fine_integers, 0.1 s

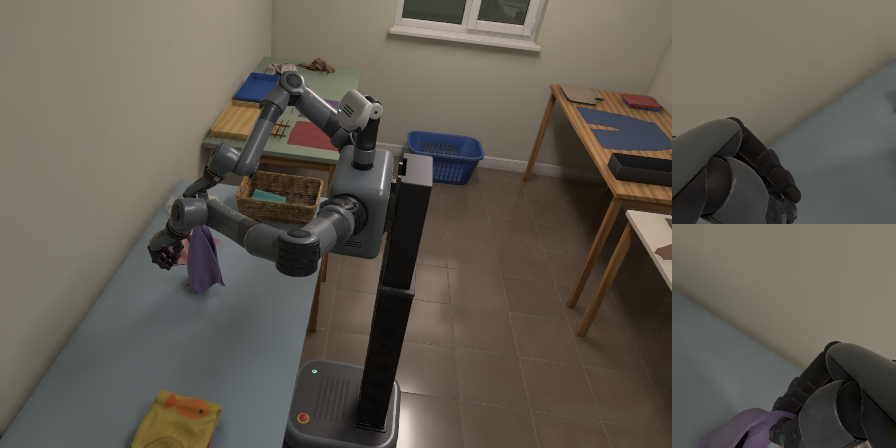R 536 66 1105, -14 9 -99, 99 -1 -14, 0, tips 17 43 122, 24 52 126, 6 42 122, -13 47 121. L 531 289 1102, -15 -14 -98, -99 1 14, 0, tips 14 -42 122, 24 -51 124, 6 -52 125, -13 -51 121. Base. Camera -18 1423 2098, 7 -82 -57, -98 -15 9
53554,6590,110457,-21253,-20881,574,0,1682,4285,12235,2393,5248,12555,560,4222,12218,-1256,4707,12105,53124,28912,110196,20740,-20794,-26,0,1440,-4195,12204,2388,-5148,12419,560,-5219,12511,-1295,-5132,12091,0,0,0

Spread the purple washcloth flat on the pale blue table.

53534,6571,110459,-21237,-20897,567,34,2086,6812,10924,2187,3177,11631,560,3895,12000,-1301,4698,12107,53121,28910,110200,20741,-20794,-25,0,1594,-4447,12182,2368,-5139,12416,560,-5102,12442,-1260,-5143,12089,-11,-5,1
